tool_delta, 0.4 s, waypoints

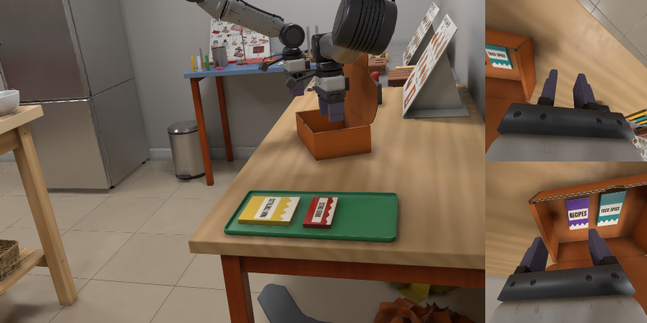R 194 358 1248, 0 100 0, -15 0 99, 70. L 129 348 1513, 0 100 0, -10 0 100, 30. Base. Camera 469, -4 35 94, 99 12 0

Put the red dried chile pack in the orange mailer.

R518331502501500460500 L500499500 B500500500
